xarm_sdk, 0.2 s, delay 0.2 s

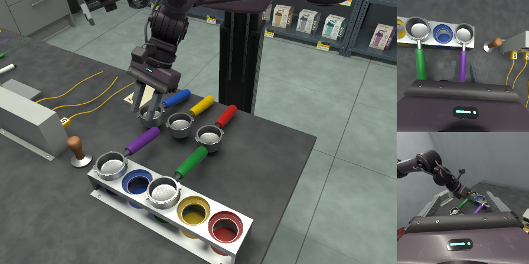R 412 -210 1168, 70 70 -11, 68 -71 -18, 110. L 571 -75 1008, 45 -23 -86, -23 -96 14, 34. Camera 1040 257 1494, -65 -27 -71, -35 94 -3
right.set_servo_cartesian([411.6, -210.1, 1168.2, -121.7, -77.5, -13.9])
right.set_gripper_position(850)
left.set_servo_cartesian([571.4, -75.0, 1007.7, 171.1, -28.9, -9.1])
left.set_gripper_position(265)

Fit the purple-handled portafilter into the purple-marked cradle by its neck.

right.set_servo_cartesian([412.0, -211.8, 1167.8, -121.9, -77.6, -13.8])
left.set_servo_cartesian([567.5, -74.3, 1011.0, 170.3, -29.0, -9.0])
